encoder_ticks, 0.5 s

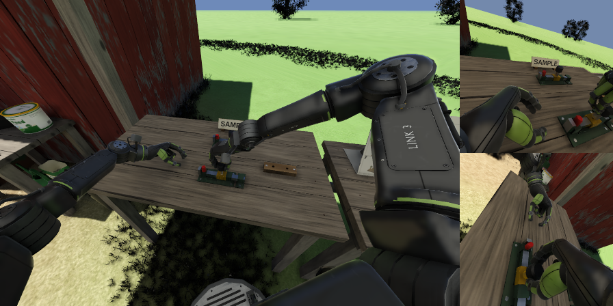R joints 118 37 -136 109 -107 26 -136, 503 -122 78, 2 -2 -100, 78 63 0, 29, tips 16 25 124, 24 68 126, 7 70 125, -10 40 66, -21 39 59. L joints 73 22 -84 46 139 -51 -17, 614 31 57, -38 -67 -64, -87 50 -1, 34, tips 15 -22 124, 24 -72 126, 6 -72 126, -10 -41 66, -21 -40 60. Torso joints 411. Base. Head -18 43. Camera 103 -26 535, 69 -23 -68, -31 -95 0
3388,2466,503,3287,830,2344,503,29,16,25,124,24,68,126,7,70,125,-10,40,66,-21,39,59,2875,2299,1097,2568,3625,1468,1860,34,15,-22,124,24,-72,126,6,-72,126,-10,-41,66,-21,-40,60,411,0,0,2048,1841,2537

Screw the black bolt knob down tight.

3301,2508,629,3315,699,2503,667,12,16,41,120,23,59,124,6,61,123,-10,40,61,-20,39,56,2874,2299,1097,2567,3625,1468,1858,34,15,-22,124,24,-71,126,6,-72,126,-10,-41,66,-21,-40,60,412,0,0,2048,1841,2537
